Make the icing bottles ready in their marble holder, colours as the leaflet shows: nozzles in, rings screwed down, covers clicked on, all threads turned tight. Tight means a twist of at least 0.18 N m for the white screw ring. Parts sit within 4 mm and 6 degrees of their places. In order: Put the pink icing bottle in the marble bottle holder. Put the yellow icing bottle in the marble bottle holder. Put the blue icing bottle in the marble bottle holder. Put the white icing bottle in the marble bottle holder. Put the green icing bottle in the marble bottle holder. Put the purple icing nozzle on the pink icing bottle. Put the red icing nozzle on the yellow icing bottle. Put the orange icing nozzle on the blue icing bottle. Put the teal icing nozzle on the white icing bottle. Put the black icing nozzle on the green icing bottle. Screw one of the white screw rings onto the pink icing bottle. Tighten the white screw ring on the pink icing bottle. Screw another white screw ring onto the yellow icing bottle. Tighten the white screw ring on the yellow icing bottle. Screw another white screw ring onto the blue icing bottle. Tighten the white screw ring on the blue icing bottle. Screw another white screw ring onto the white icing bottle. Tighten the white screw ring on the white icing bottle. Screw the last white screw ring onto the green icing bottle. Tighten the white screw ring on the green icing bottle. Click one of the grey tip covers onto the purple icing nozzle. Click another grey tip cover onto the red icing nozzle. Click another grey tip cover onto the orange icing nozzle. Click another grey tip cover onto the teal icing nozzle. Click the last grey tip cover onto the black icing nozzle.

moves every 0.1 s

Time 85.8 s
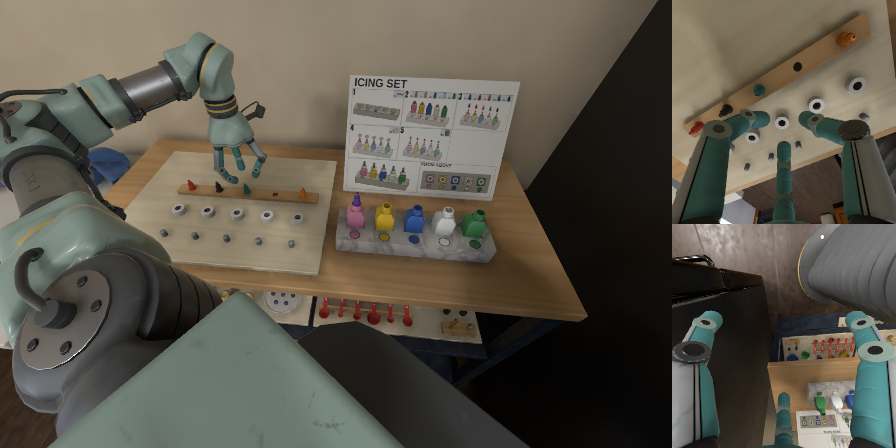C549 R597570246500600500424500565142t500418647i571541647m429541647e613496179 L440605382501600500599499489039t500528647i524486646m476486647e393553330 E541549

L425512523
L426513523e492506489
L426514522e495506492
L428516521e498505498
L431518520
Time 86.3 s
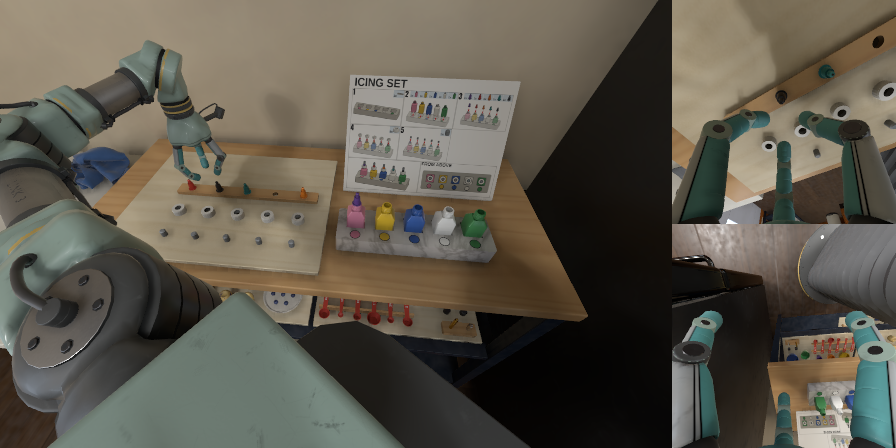C549 R597570246500600500424500565142t500418647i571541647m429541647e613496179 L413610391501600500599499489039t500528647i524486646m476486647e389555325 E541549

L444521516
L459521512
L476516506
hold
L495503500
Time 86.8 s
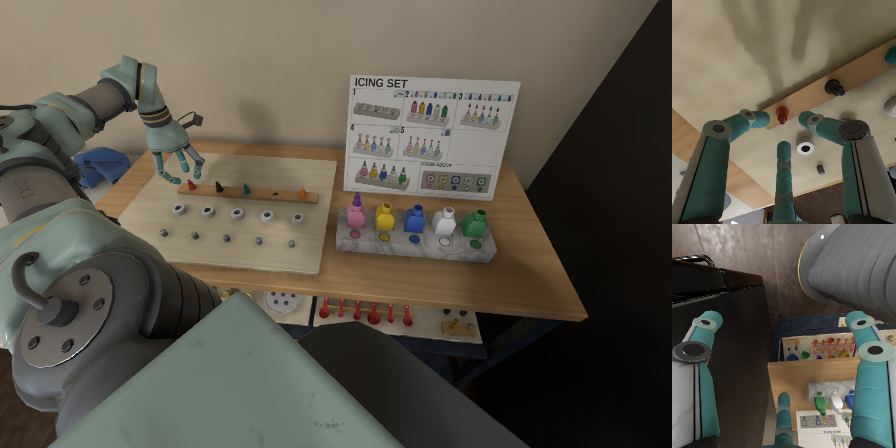C549 R598570246500600500424500565142t500418647i571541647m429541647e613496179 L397617396500600499599500490039t500528647i524486646m476486647e391555326 E541549

hold
hold
hold
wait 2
L501497498
L502497498
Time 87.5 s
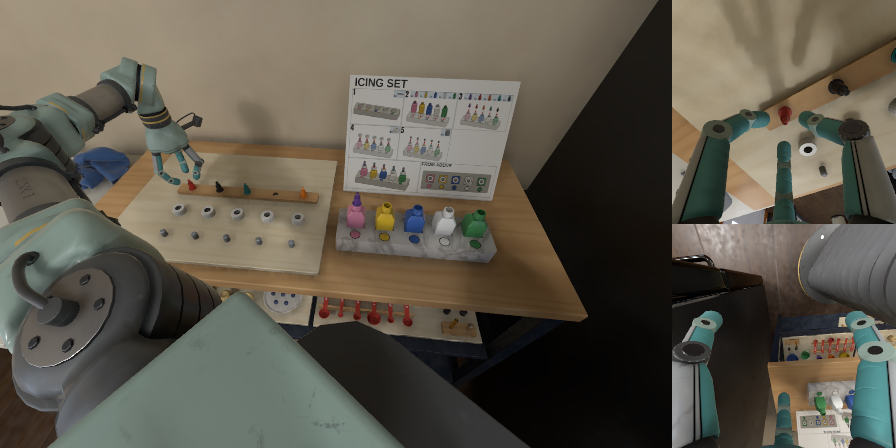C549 R598570246500600500424500565142t500418647i571541647m429541647e613496179 L397618396500600500599500489039t500528647i524486646m476486647e390555326 E541549

hold
hold
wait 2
L499505498t500495500i496502500m505503500
L499511498
L499518498t500495500m505503500
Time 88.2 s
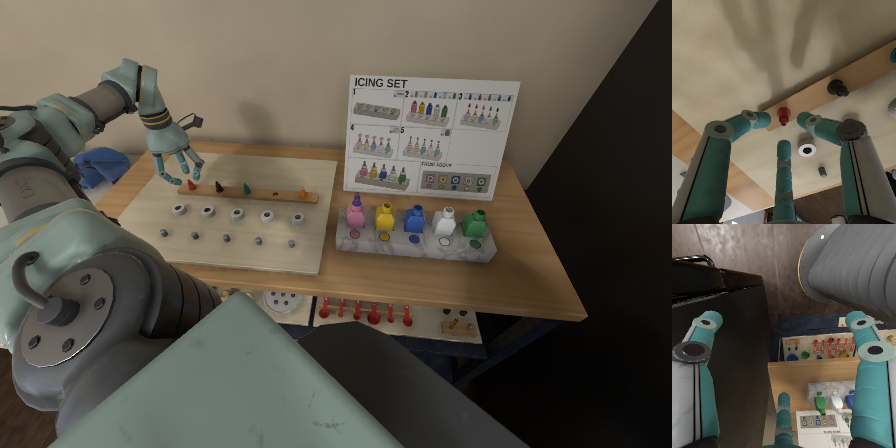C549 R598570246500600500424500565142t500418647i571541647m429541647e613496179 L397619396500600500599500489033t500524647i521488646m479488647e390555326 E541549

L499520498t500495500i496502500m505503500
L500518499t500495500i496502500m505503500
L500513499t500495500i496502500m505503500
Lt500495500i496502500m505503499
L500502498t500495500i496502500m505503499
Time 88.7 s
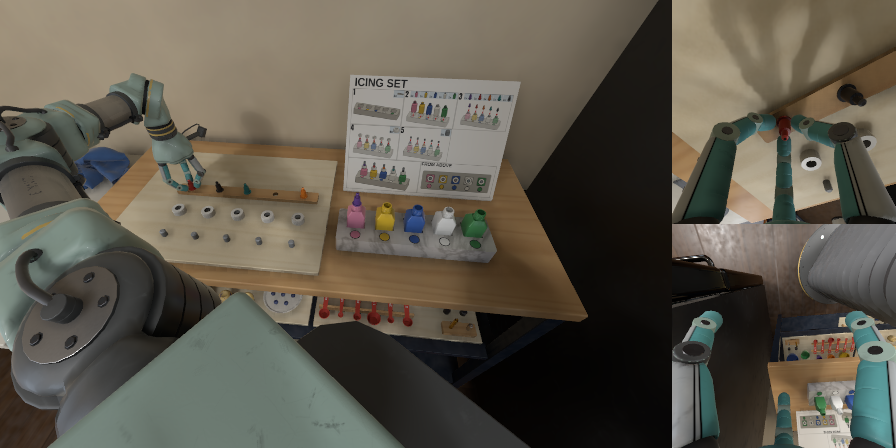C549 R598570246500600500424500565142t500418647i571541647m429541647e613496179 L397626396500600500599500490019t500517647i516490646m485492647e391555327 E541549

Lt500495500i496503500m505503500
L500499498t500495500i496503500m504502500
Lt500500499i496503500m499500500
L501496499t500498499i499501500m502501499
L506482497t500495497i495503497m507504496
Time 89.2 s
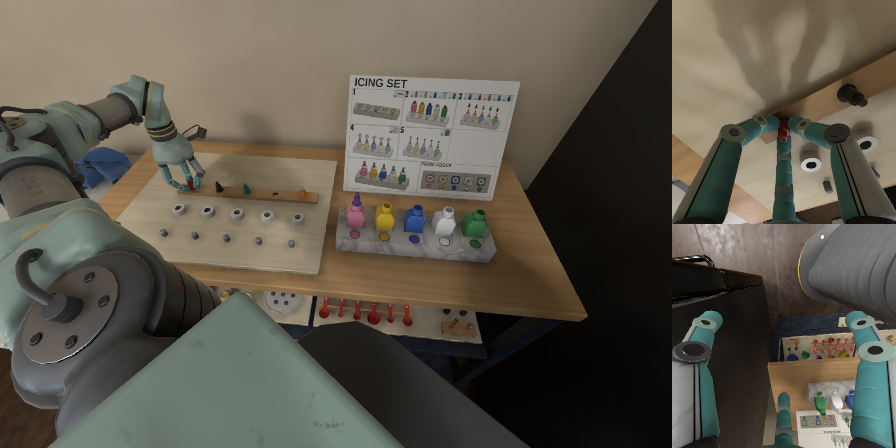C549 R597570246500600500424500565142t500418647i571541647m429541647e613496179 L397626396500600500599500490013t500515647i512493647m488493647e391555327 E541549

L514466495t500491497i493504496m511506495
L531457489t500492497i492505495m510506495
L548456484
L563463479i491505495m509506495
L571471477t500491496i490506494m510507494
